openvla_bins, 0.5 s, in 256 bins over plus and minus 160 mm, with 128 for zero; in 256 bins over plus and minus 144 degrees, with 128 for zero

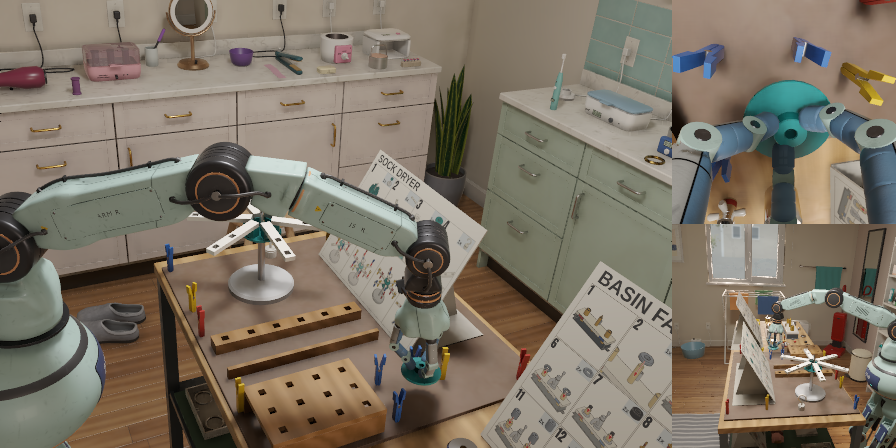R 152 255 1273, 1 86 52, 98 9 -17, 19, tips 0 -13 146, 19 10 146, -16 8 146. Base. Camera 910, 6 -88 -48

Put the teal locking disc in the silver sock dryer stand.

66 41 144 128 127 127 7 128 129 127 126 127 127 129 128 127 128 128 128
